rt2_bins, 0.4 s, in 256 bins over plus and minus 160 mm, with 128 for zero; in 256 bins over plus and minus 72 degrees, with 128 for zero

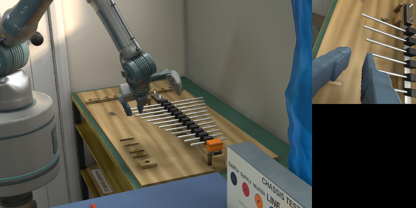R 447 -142 122, 6 66 -75, 99 6 13, 23. Base. Camera 177 -1748 707, 19 92 -33, 97 -22 -5

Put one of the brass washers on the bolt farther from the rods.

0 115 92 129 141 129 69 189 128 128 128
